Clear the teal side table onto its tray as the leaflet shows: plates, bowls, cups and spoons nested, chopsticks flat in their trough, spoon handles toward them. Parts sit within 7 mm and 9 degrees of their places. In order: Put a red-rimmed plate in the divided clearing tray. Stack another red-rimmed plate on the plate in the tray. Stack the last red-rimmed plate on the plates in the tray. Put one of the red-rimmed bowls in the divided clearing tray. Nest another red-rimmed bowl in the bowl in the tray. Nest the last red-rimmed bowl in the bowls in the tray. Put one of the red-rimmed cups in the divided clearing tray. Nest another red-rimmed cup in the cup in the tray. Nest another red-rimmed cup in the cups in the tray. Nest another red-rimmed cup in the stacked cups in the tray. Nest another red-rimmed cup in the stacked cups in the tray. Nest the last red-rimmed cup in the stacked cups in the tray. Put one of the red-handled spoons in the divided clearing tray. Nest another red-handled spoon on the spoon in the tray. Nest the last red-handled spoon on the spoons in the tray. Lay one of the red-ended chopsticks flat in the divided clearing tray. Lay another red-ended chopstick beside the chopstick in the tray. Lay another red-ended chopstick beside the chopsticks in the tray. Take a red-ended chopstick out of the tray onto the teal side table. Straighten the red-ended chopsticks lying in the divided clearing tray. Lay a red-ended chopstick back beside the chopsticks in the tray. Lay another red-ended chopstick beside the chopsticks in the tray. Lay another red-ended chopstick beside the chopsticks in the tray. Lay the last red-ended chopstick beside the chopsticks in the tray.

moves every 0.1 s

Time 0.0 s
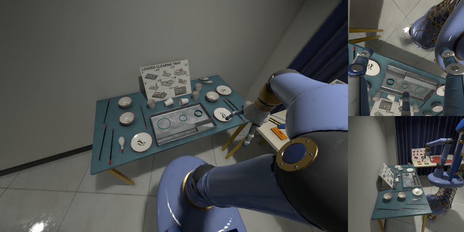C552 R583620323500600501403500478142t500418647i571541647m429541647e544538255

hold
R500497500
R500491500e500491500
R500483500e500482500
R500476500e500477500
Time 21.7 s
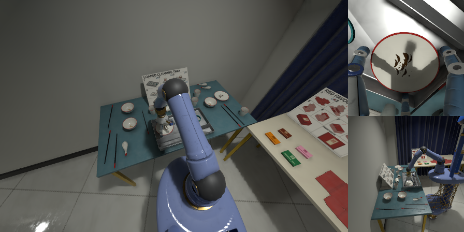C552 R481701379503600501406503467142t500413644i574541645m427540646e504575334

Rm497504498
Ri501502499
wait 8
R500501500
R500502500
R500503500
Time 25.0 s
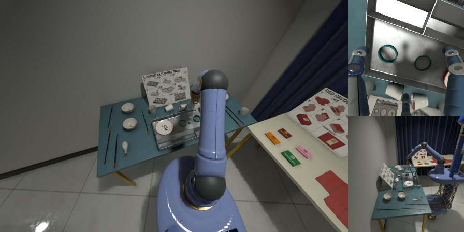C552 R542683396501600499401501489142t500413644i575543644m425543644e538567334

R558496516500507500500
R558497517501507500500
R558498517501507500500
R558500516500507500500
R555501516500506500500
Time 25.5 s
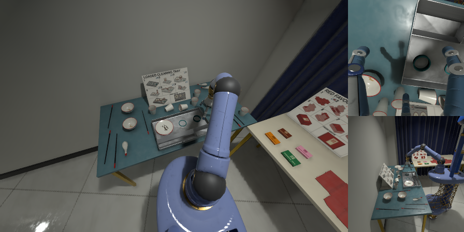C552 R573682405500600499400500502142t500413644i575543644m425543644e553576338

R550503514501504500500
R538506511
R525507507501501499500
R512505504
hold
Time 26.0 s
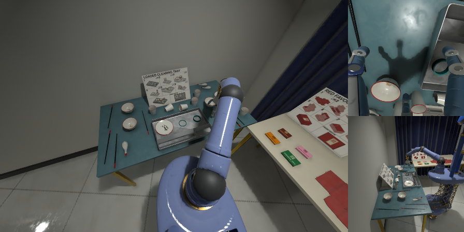C552 R588684410500600500400500505142t500413644i575543644m425543644e562587341

hold
hold
hold
B503495501
B509487503
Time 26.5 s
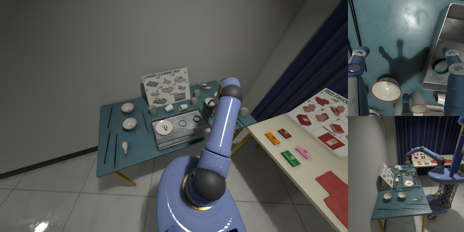C552 R588684410500600500400500505142t500413644i575543644m425543644e562587341

B516477505
R501501501 B522468507
B527460509
B532454511
B536449512
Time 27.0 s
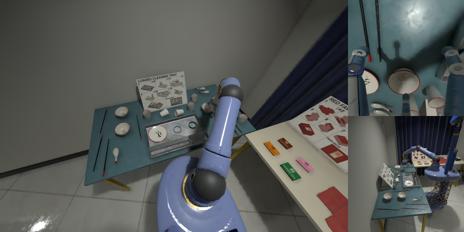C552 R588684410500600500400500505142t500413644i575543644m425543644e560587338

B537447512
B538445513
B538445513
B537447512
B534451511
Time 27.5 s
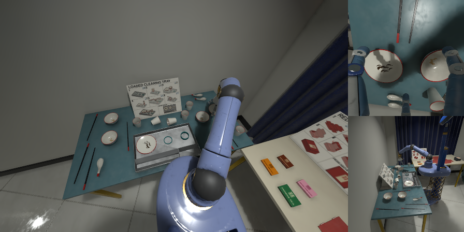C552 R587684410500600500400500505142t500413644i575543644m425543644e560587338

B530457510
B524465508
B518473506
B512482504
B506491502
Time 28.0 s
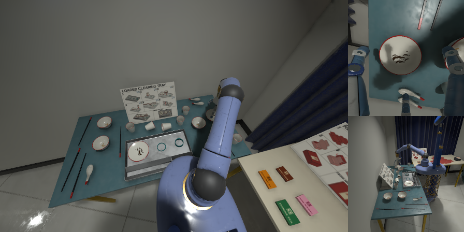C552 R587684410500600500400500505142t500413644i575543644m425543644e561587340

hold
hold
hold
hold
R504510504
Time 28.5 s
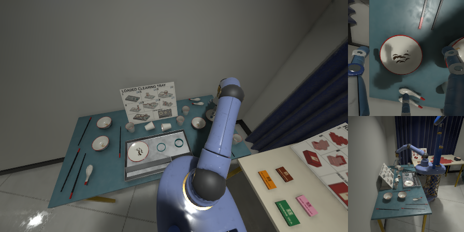C552 R588684410500600500400500505142t500413644i575543644m425543644e562587341

R508520508
R508529509
R505532505
R502532502
R501529501
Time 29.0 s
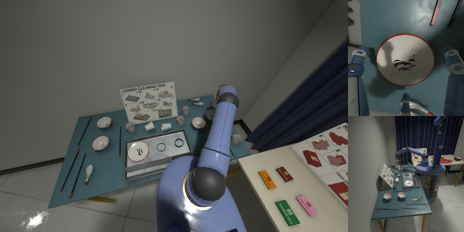C552 R591698413500600500400500505142t500413644i575543644m425543644e565601345

R500523500
R500517500500499500500
R500509500
hold
hold
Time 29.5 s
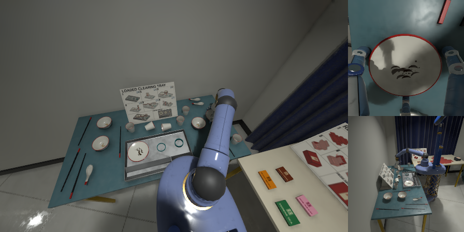C552 R591706413500600500400500505142t500413644i575543644m425543644e565606346

Rt500506503i496498502m503498502
Rt500512502i491495502m508496502
Rt500514502i489494502m511494502
Rt500507501i494496501m507497501
Rt500494500i496498502m503498502
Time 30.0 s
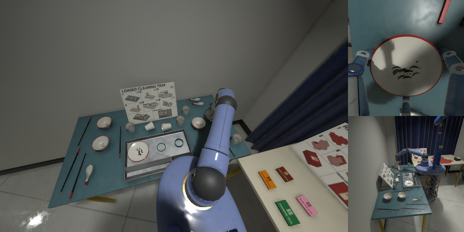C552 R591706413500600500400500505141t500423646i569540645m432540646e565606346

Rt500500502i488493505m510494505
Rt500508503i481489505m517490505
Rt500512504i480489505m520489505
Rt500512503m519491504
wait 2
R500492500
R499482499
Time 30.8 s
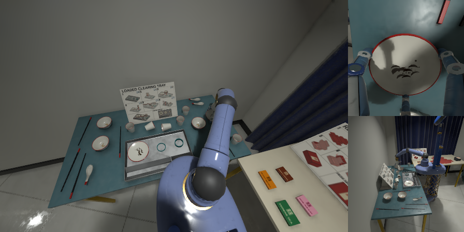C552 R591706413500600500400500505139t500420647i566538647m434537648e565605345

R494468496
R486460492
R474458486500499500500
R463462480500498500500
R453473475499497500500
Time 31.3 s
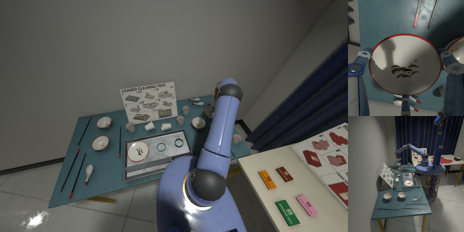C552 R580686407501600501400501503139t500420647i567538647m434537648e559583340

R448484471499497500500
R446493470499497501500
R445497470499497501500
R445499470499497500500
R445500470499497500500
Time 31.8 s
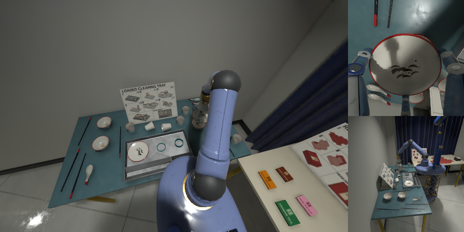C552 R552682392501600501400501498139t500420647i567538647m434537648e545565331

R446500470499497500500
R446499470499497501500
R446499470499497501500e470487487
R446499470499497500500e469489488
R445500471499496500500i482489504m517491504e471491488
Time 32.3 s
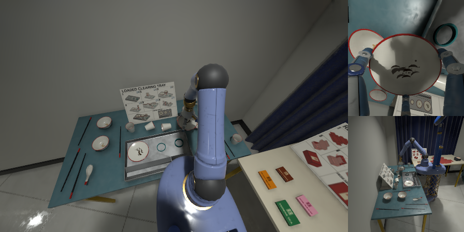C552 R524682376501600500400501492139t500420647i567538647m434537648e530557324

R446500471499496500500
R446500470499497500500
R445499470500497500500
R446499471500497500500
R446499471499497500500
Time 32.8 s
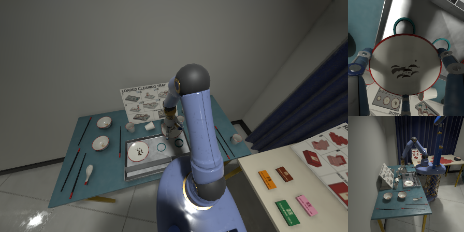C552 R495682360502600500401502486139t500420647i567537647m434537648e514554317

R447500471499497500500
R446500471500497501500
R446500471500497501500
R446500471500497500500
R446500471500496500500
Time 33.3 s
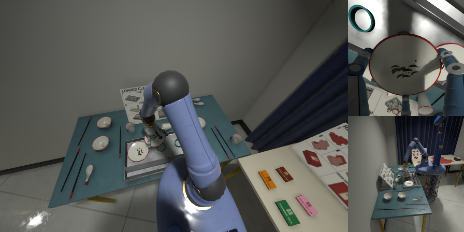C552 R466683344503600500402503481139t500420647i567537647m434537648e500555310

R447502471
R450506472500498501500
R454510475500498501500
R466512481t500513504m516491504
R480513489
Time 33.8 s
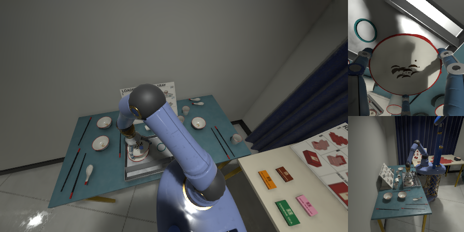C552 R443686331503600500403503477139t500420647i567537647m434537648e485561305

R491508495
hold
hold
hold
hold
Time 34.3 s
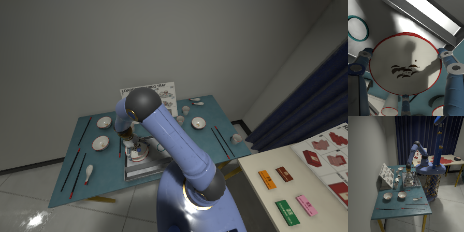C552 R439689329502600500403502477139t500420647i567537647m434537648e483563305

R500507499
R500515497e490509500
R499519498500500499500
R500519499
R501516500
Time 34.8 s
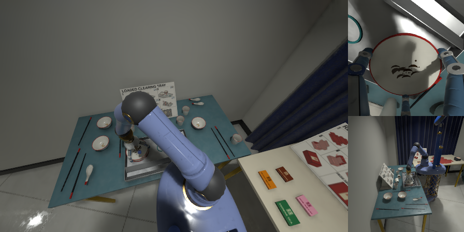C552 R439696328503600499403503477139t500420647i567537647m434537648e479567306

R501512500
R500506500
Rt501510503i487492503m512493503
Rt500503501i496497501m504498501
Rt500499500i501500500m499500500
Rt500499500i501501500m499501500
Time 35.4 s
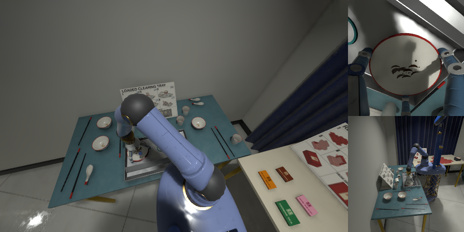C552 R439699328503600500403503477142t500419647i568538647m433538647e477570306

Rt500498500i501501501m499501501
Rt500498500i501501501m499501501
Rt500495497i505503498m496503498
Ri505504497m495504497
Rm495504497
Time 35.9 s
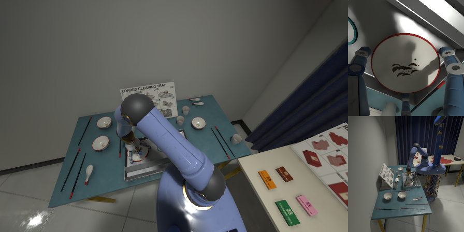C552 R439699328503600500403503477142t500414644i573541646m428541646e478570306

hold
Ri501501499m498501499
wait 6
R500501500
R500502500
R500502500
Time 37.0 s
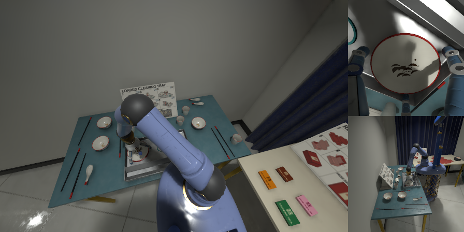C552 R439700328503600500403503477142t500413644i575543644m425543644e477570307

R500502500
R500502499
R500502499
hold
hold
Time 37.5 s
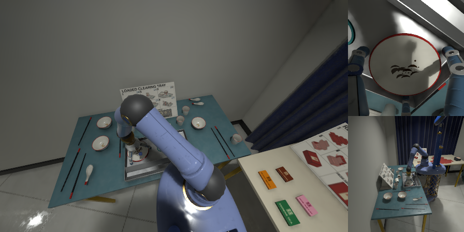C552 R439701328503600500403503477142t500413644i575543644m425543644e477571307

hold
R501491500
R502482501t500506503i499500501m504498502
R511475505t500511503i494497503m509495502
R522473511t500514503i491495503m512494502
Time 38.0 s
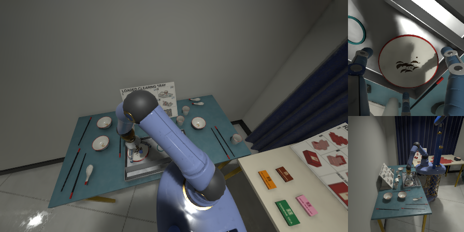C552 R442693329503600500403503477142t500421646i572542646m431540646e481566306

R537474518500501500500t500509501i491495502m506497501
R548478523t500503500m504498500
R554483526499502500500t500499500i496498500m503498500
R555486527499502500500t500500499i496498500
R555489527t500501500
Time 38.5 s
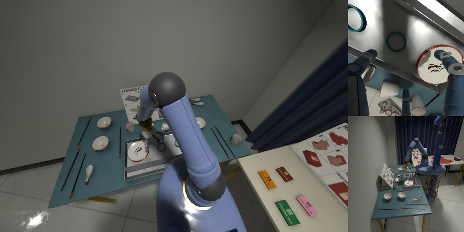C552 R468683342501600500402501480128t500427647i562536647m439536647e499555309

R555491526500502500500t500502500i501500500
R556492527t500503501i496497501m506497501
R556493527500502500500t500501500i499499500m500500499
R556495527t500503501i496498501m503498501
R556496527500502500500t500500499i501501499m497501499e525499508
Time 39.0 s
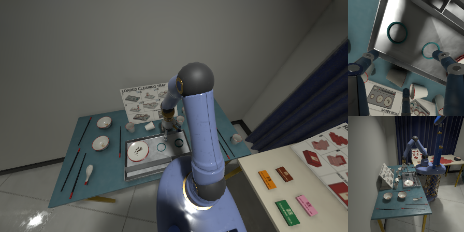C552 R498680357501600500402501482122t500430647i559534648m441534647e517551314

R556497527e525501509
R556498527500502499500
R556499527500502499500m499501500
R556500527500502500500
R556501526
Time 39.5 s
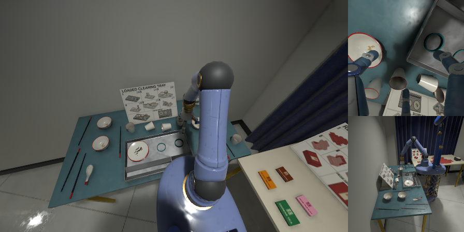C552 R527679372500600499401500486125t500429646i561535647m439535647e532553320

R556503526501501500500
R553507526501502500500
R548510524
R536512517
R522512510
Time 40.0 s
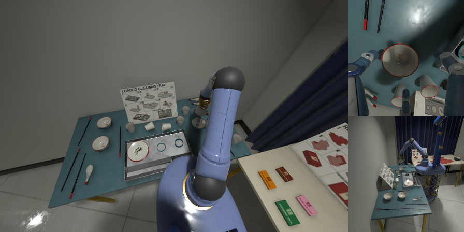C552 R551684383499600500401499487125t500429646i561535647m439535647e546561327

R510508505
R503503502
hold
hold
R498508505
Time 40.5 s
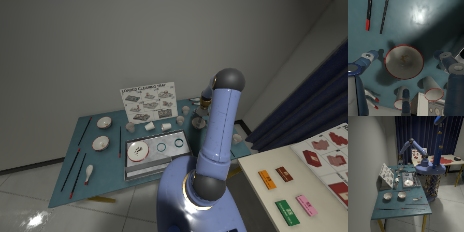C552 R553685384500600500401500488125t500429646i561535647m439535647e547563329

R498516509
R498522508
R499524503
R500520501
R500514500
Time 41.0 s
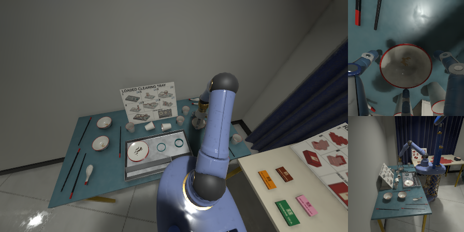C552 R552696387500600500401500488125t500429646i561535647m439535647e548571335

R500507499
hold
R500500500
Rt500504500i497498500m502499500
Rt500509500i493496500m507496500
Rt500512500i489494500m510494500
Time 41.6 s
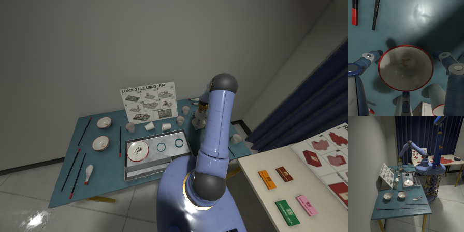C552 R552698387500600500401500488119t500433646i558534646m441534647e548572336

Rt500509500i495497500m510494500
Rt500505500i495497500m504497500
Rt500495501m503498501
Rt500499502i490494501m508495501
Rt500506501i485491500m514492500
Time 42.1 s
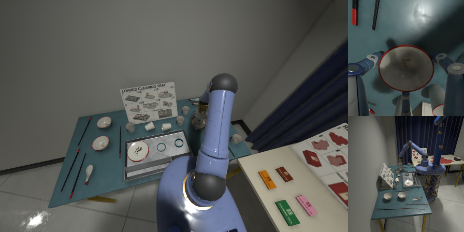C552 R552698387500600500401500488105t500436647i551529647m448530647e548572336

Rt500511501
Rt500511500i489494500
Ri489493500m511493500
hold
Ri489492500m511492500
R500498500
R499491499
R496482498m510491500
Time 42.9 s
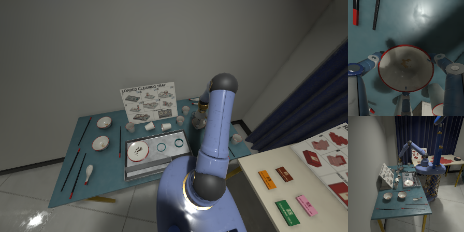C552 R552696387500600500401500488102t500438647i549528647m450529647e547571335

R487472492
R476466484500501499500e479472478
R463467475499502499500i490491500m510491500e472469474
R454472470499502499500
R450479467499502499500
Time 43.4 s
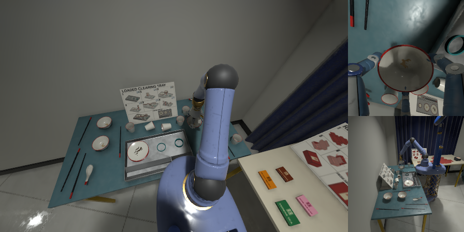C552 R540682379501600500401501489102t500437647i549528647m449528647e537557324

R448484465499502499500t500509501i491491500
R447488465499503499500
R447491465
R447494464499502499500t500511501i492492500m508491500
R446497464500502499500
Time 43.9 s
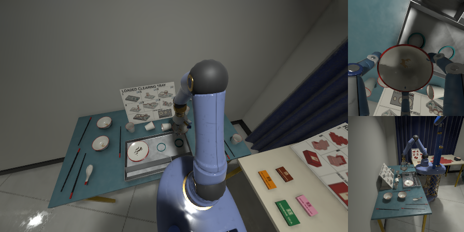C552 R510675358504600500400504494102t500436647i550526647m449527647e522548311

R446502465500502499500
R448506465499502499500
R451512467499502500500
R455518471499502500500
R469521479
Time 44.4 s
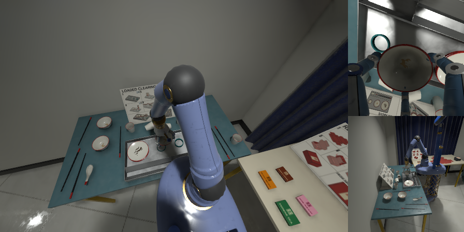C552 R483680340506600499400506498102t500436647i549526647m449527647e507549306

R482519488
R493511495i493491500m508491500
hold
hold
hold
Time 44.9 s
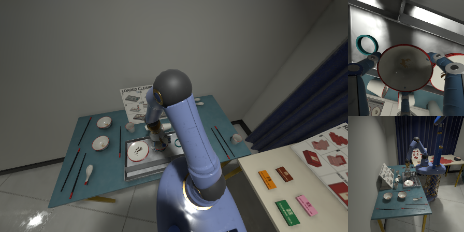C552 R479685337506600499400506498102t500436647i550525647m449526647e503552308

R499508502
R498516504
R498521503
R500520501
R500517500501500500500
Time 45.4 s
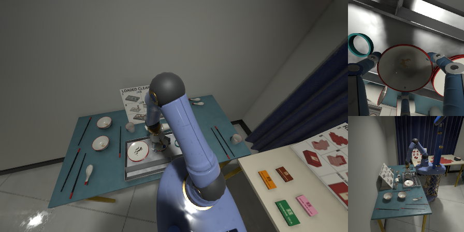C552 R478693338506600499400506498102t500436647i550525647m449526647e498557313

R500512500
R500506500
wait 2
Rt500507501i495494500m505493500
Rt500503500i498498500m502498500
Rt500499500i501500500m500501500
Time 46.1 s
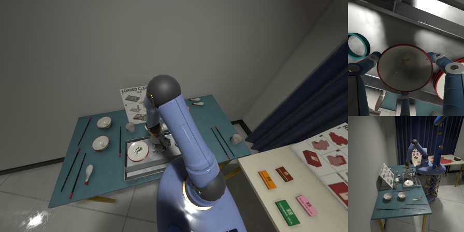C552 R478696338506600499400506498104t500434647i550525647m449527647e496560314

Ri501501500m499501500
Rt500499500i502501500m498501500
Rt500498500i502501500m498501500
Rt500495500i506504500m494503500
Rt500493500i509507500m491506500
Rt500497500i508507500m493506500
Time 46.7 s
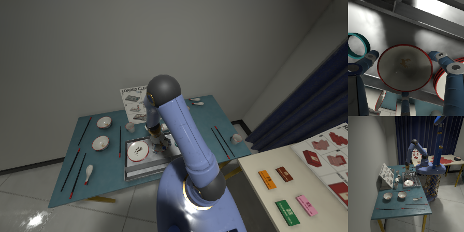C552 R478696338506600499400506498118t500428647i557530647m442531647e496560314

Rt500501500
hold
Ri500502500
hold
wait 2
R500491500
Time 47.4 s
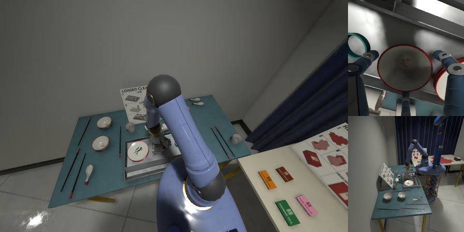C552 R478696338506600499400506498125t500429647i561535647m439534647e496560314

R499481501
R493471505500498501500
R484467511500496502500
R471470519500494503500e505493494
R463478524500494503500
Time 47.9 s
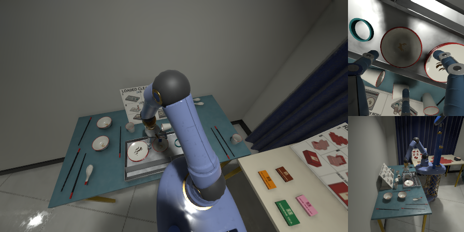C552 R471682343503600500400503493125t500429647i561535647m439534647e501553309

R467490522500495503500
R477499515500497502500
R489502508
hold
hold
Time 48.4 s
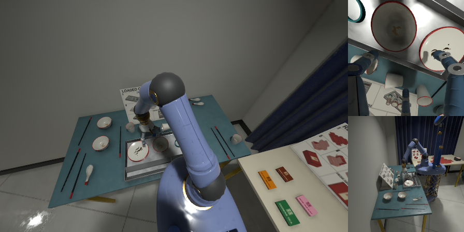C552 R461680349500600500401500488125t500429647i561535647m439535647e499557312

hold
hold
hold
R500499500 B501503500
B502510500
B502517500
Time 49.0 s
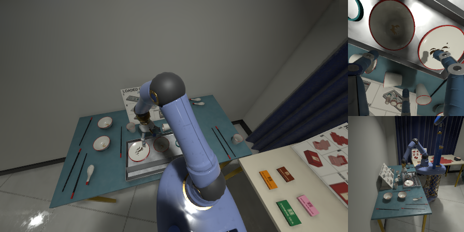C552 R460680349500600500401500488125t500429647i561535647m439535647e500557312

B503524500
B504531500
B505537500
B506542500
B507546500
